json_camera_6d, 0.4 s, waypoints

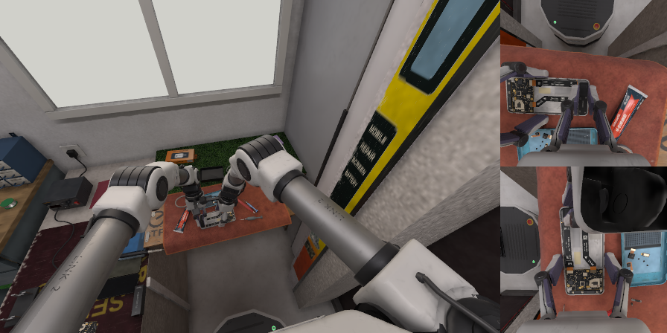R -133 218 872, -31 70 64, -28 -71 64, 71. L -205 232 842, 11 89 45, -96 21 -19, 15. Camera 807, 0 -67 -74
{"right": {"position": [-0.133, 0.218, 0.872], "rotation": [-0.909, -0.023, -0.417, -0.277, -0.714, 0.643], "gripper": 0.071}, "left": {"position": [-0.205, 0.232, 0.842], "rotation": [0.261, 0.409, -0.874, -0.959, 0.215, -0.186], "gripper": 0.015}}

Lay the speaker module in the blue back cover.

{"right": {"position": [-0.133, 0.221, 0.874], "rotation": [-0.909, -0.020, -0.416, -0.278, -0.714, 0.642], "gripper": 0.061}, "left": {"position": [-0.205, 0.226, 0.836], "rotation": [0.263, 0.406, -0.875, -0.959, 0.210, -0.190], "gripper": 0.012}}
